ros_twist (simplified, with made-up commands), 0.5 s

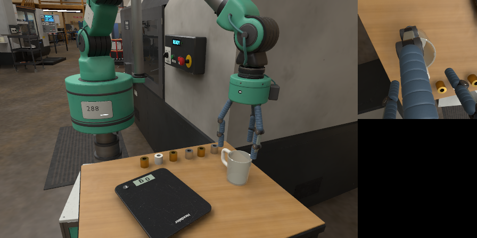R 721 500 964, -1 0 -100, 65 -76 -1, 98. Camera 1257 232 1271, -92 15 -37, 15 99 2

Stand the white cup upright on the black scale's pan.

twist: {linear: {x: 0.002, y: 0.000, z: -0.094}, angular: {x: -0.01, y: -0.01, z: 0.00}}
gripper: {position: 0.098}
